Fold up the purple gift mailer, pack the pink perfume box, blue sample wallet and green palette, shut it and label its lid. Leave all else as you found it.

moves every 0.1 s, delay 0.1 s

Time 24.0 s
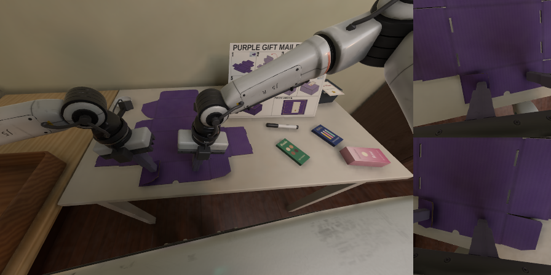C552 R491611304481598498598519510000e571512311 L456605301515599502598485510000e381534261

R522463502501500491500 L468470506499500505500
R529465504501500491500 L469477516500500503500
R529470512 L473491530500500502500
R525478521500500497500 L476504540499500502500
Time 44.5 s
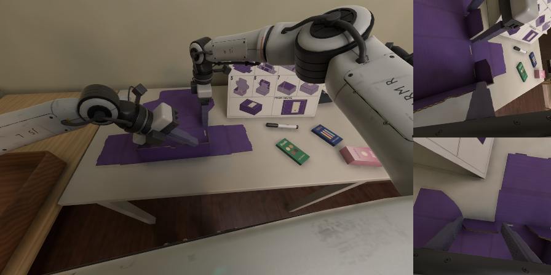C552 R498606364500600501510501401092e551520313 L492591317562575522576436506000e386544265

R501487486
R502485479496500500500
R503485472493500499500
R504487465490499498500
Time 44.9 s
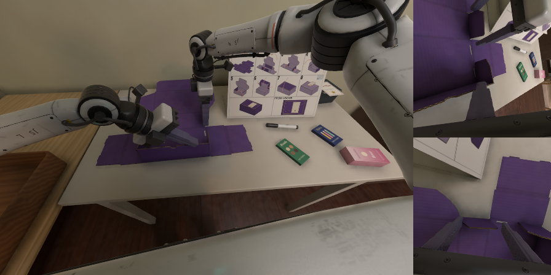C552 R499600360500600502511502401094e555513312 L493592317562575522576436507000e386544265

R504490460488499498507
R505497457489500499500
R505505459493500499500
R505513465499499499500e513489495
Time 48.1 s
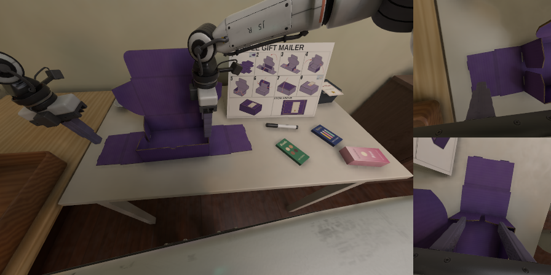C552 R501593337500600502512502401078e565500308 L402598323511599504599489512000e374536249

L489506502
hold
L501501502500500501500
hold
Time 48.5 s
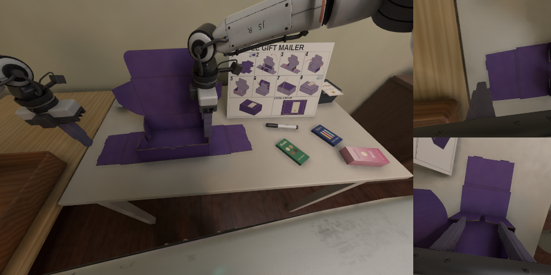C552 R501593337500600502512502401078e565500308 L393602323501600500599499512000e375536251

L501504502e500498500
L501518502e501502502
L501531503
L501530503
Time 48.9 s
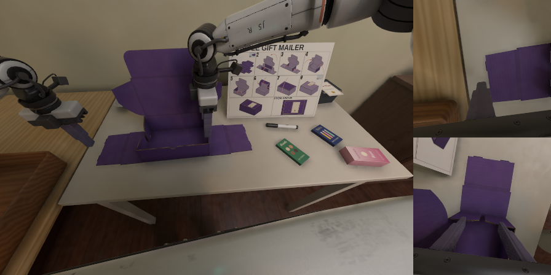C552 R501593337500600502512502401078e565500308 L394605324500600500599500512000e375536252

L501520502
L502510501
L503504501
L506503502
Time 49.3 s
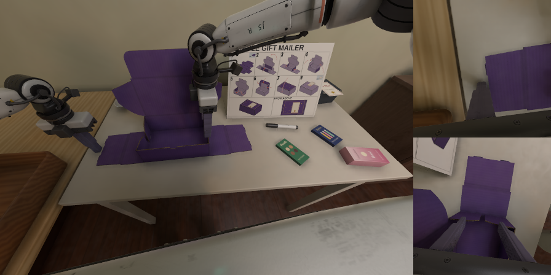C552 R501593337500600502511502401078e565500308 L394613324500600500599500512000e375539252

L509502502
L507499502500500497500
L504495501501500495500
L504490502501500492500
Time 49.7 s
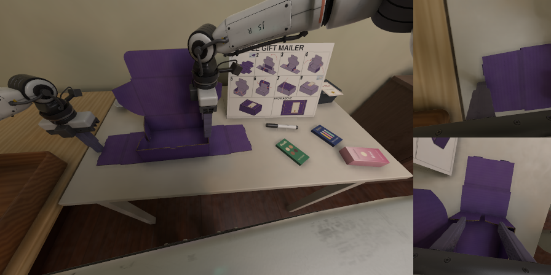C552 R501593337500600502511502401078e565500308 L396613324500600500599500512000e376539253

L506486502501501489500
L509481503501501486500
L514478503502500484500
L520477504502500482500
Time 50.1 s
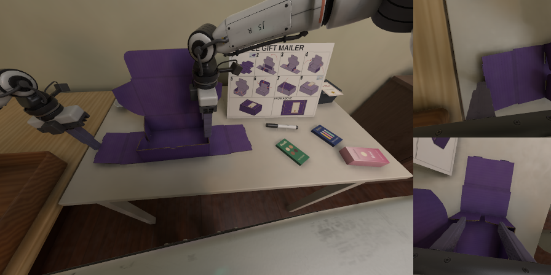C552 R501593337500600502511502401078e565500308 L397607324515599501598485512000e374538250

L524478504502501481500
L529482505502500481500
L531488505502500482500
L528500505501500488500
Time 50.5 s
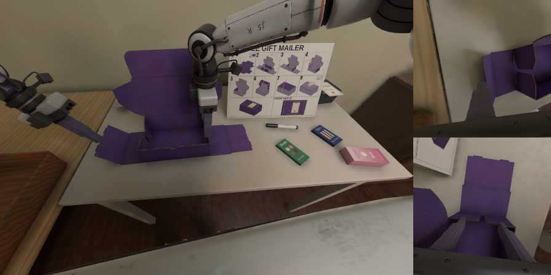C552 R501593337500600502511502401078e565500308 L404598325537593504592463511000e373539248

L523512504500500496500
R502511500 L518521503500500503500
L512527502499500507500
L506531502499500509500
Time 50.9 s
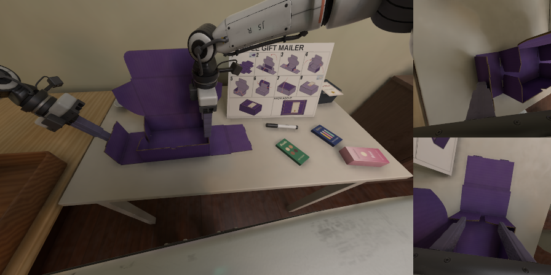C552 R501593337500600502511502401078e565500308 L415600327547588506587452511000e374542249

L502528501499500509500e503501506
L502511501499500507500
L506492502499500505500
L512480502
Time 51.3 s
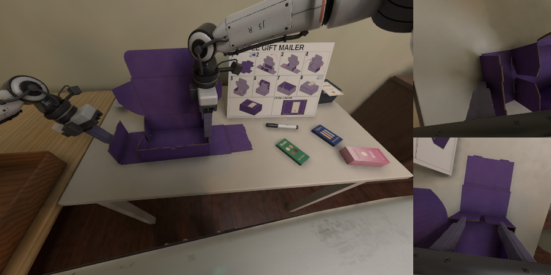C552 R501592337500600502511502401078e565500308 L416609327536593505593464511000e375542251

L516475503
L520474504
L524475504500501499540
L530478505500501499540
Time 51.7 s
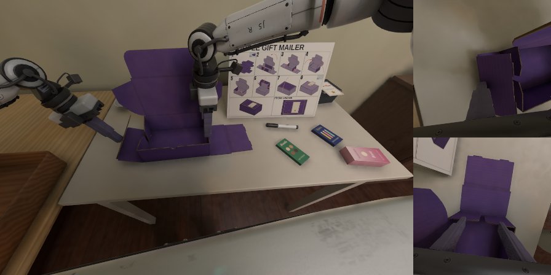C552 R501592337500600502511502401078e565500308 L422599327533594504593466512000e376538254

L534481505500500499540
L534486505500500500540
L529492505500500500540
L517496503500500499537
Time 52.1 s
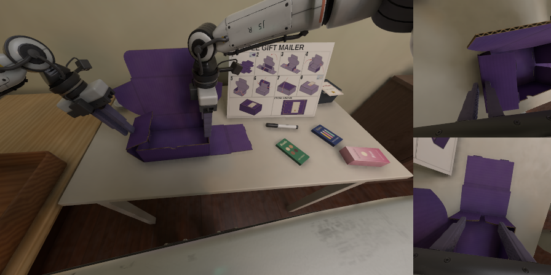C552 R501593337500600502512502401078e565500308 L435591329533594504593466511027e380535260

L506498502
hold
L500501501
hold
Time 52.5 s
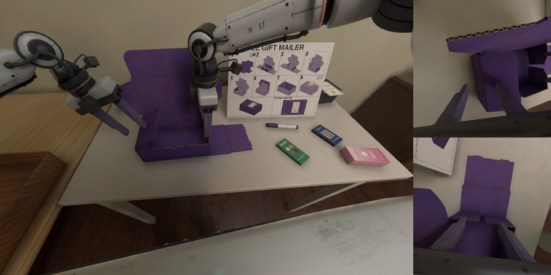C552 R501592337500600502511502401078e565500308 L440589330534594504593466511064e381535261

hold
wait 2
L500502502
L500503502
hold
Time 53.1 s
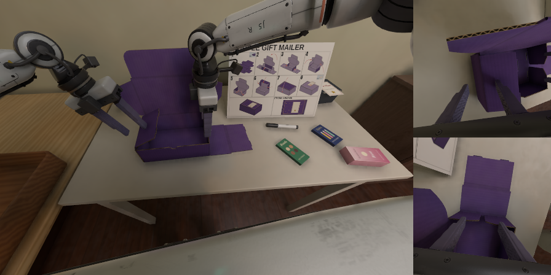C552 R501592337500600502511502401078e565500308 L440589330534594504593465511064e381535261

hold
hold
L505509502
L510516502500500501478
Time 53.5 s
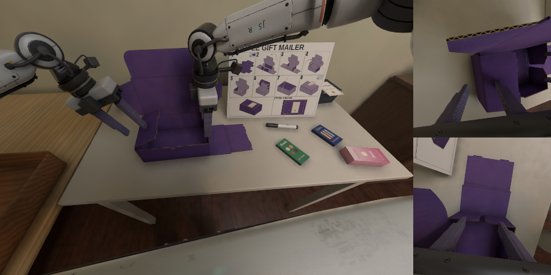C552 R501593337500600502511502401078e565500308 L440590330534594504593465511064e381535261

L509520501499500506500
R502511500499500500494 L506521501498500512500e513496516
R502512499 L506522501498500516500e518492521
L506522501498500518500e522496523
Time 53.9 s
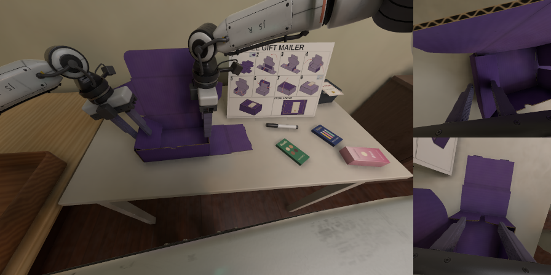C552 R501593337500600502511502401078e565500307 L444598330523597503597477512042e384536265

R502512498 L502521501498500517500e521497521
L497519501498499514500
L494514501499499508500
L493508500
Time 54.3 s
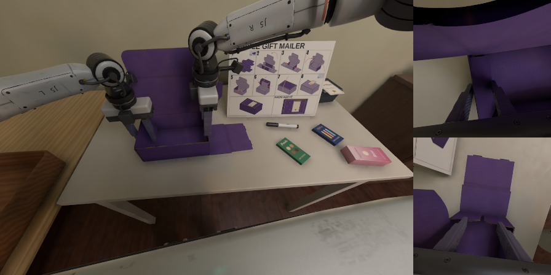C552 R501592337500600502511502401071e565499307 L444605330501600500599499513042e393533274

L494506500
hold
hold
L498503500499500501460
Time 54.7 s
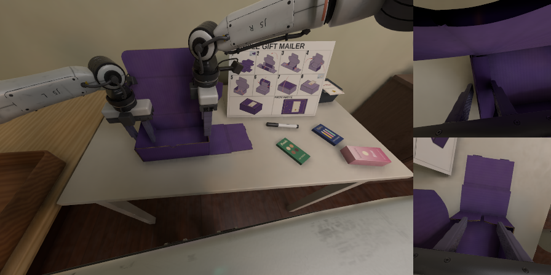C552 R501592337500600502511502401071e565499307 L443606330500600501599499513043e393534274

L498503500499500501460
L498502500499500500460
hold
L496501501500500501471
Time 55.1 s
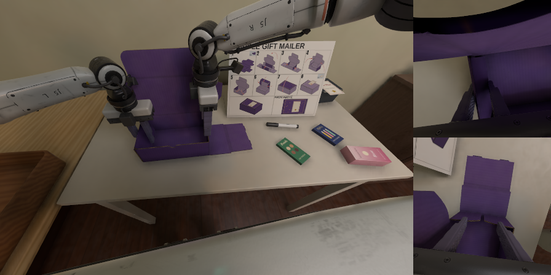C552 R501592337500600501511501401072e565499307 L443606330500600500599500513022e393534274

hold
hold
L503499501
L502498501
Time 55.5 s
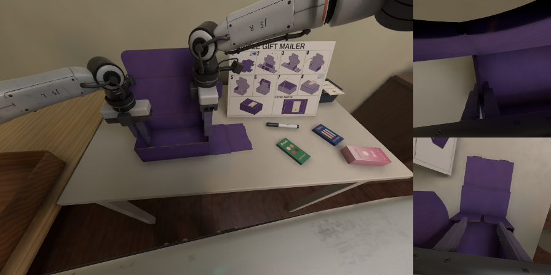C552 R501592337500600502511502401072e566499307 L442607330500600500599500513009e393534274

L502497501
L501497501
hold
hold
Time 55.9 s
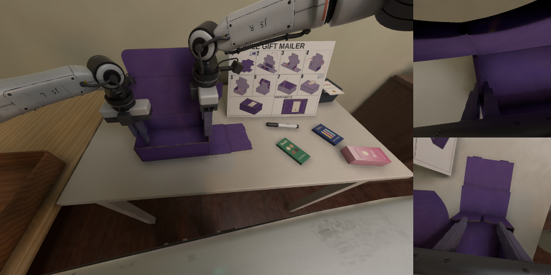C552 R501592337500600502511502401071e565499307 L441606329499600500599501512009e393533274

hold
L501502501501500498507
L501505501
L501505501
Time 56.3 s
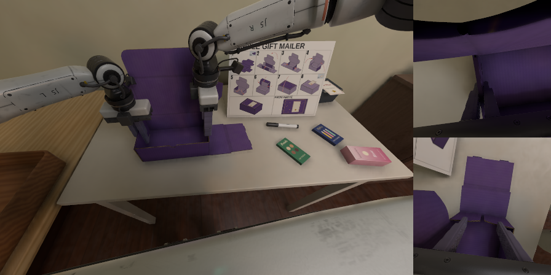C552 R501592337500600502511502401071e565499307 L441606329499600500599501512008e393534274

L501503501500500500500
hold
hold
hold
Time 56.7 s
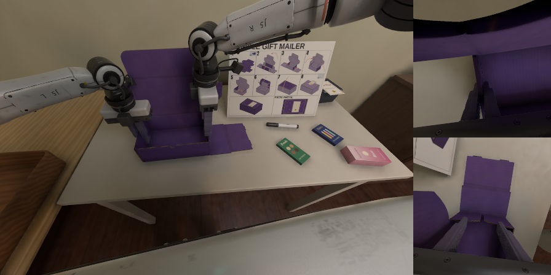C552 R501592337500600502511502401071e565499307 L442607330500600500599500512009e393534273

hold
R500504500498500499508
R498495499499499500460
R493482496502497502460
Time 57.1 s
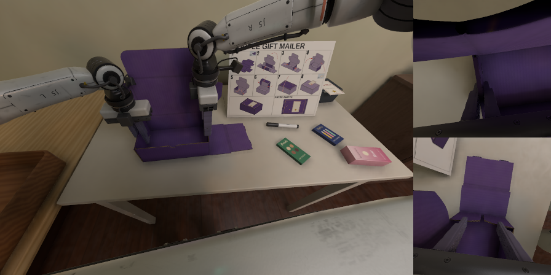C552 R501591337501600501512501401072e565499307 L442606329500600500599500512009e393534273

R488473490505493504460 L500502500500500500507
R477482480510485508500
R465496472515478511460
R459502470517476512460e498485491
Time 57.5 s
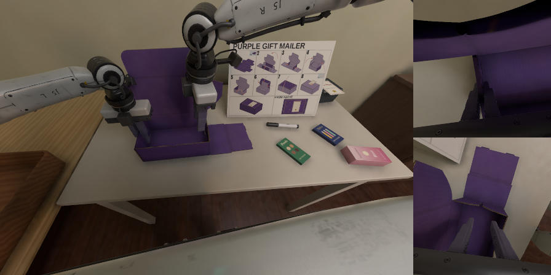C552 R495584332493599509524511403042e568494304 L442606330500600500599500512009e393534273

R456501472516476513468e491487492
R453501478516476513500
R450501485516476513500
R447500491516475513500
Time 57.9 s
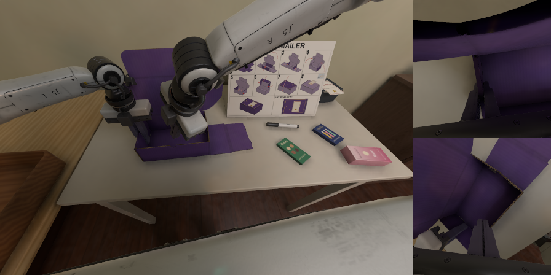C552 R473584319465589529554544428000e564488300 L442606330500600500599500512009e393534273

R445500497517475513500
R443500500517476513500
R447501501515478513500
R467508502509486509500 L500503500
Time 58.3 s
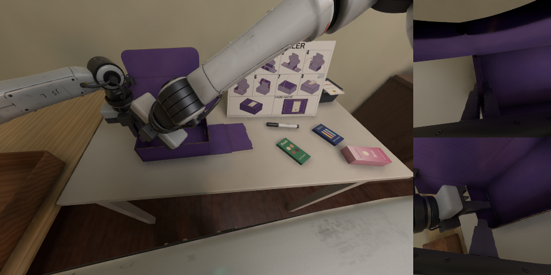C552 R452584317441574531563567461000e555494304 L442606330500600500599500512009e393534273

R489516502e498524511
R500520502501500501500e499520508 L499505500
R503521502 L499506500
R506528501 L500509500
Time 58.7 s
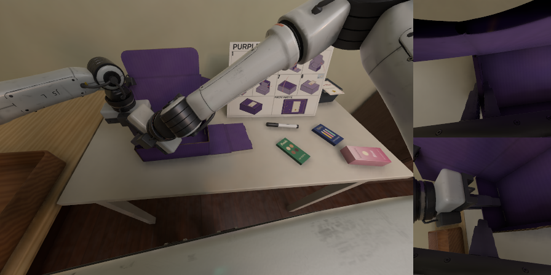C552 R443588317430566529561575475000e553505310 L441607330500600500599500512009e392534274

R508534500 L500510500
R508535500 L500512500
R508534499 L499513500
R509534499 L499513500
